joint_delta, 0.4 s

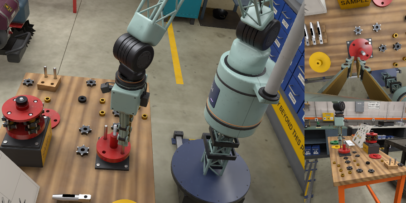R joints -42 38 109 0 34 56, 576 483 124, 0 0 -100, -26 -97 0, 10. Torso joints 164. Camera 615 1255 924, -11 -77 -63, -99 4 13

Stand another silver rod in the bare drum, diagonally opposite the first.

R500508505499486501490
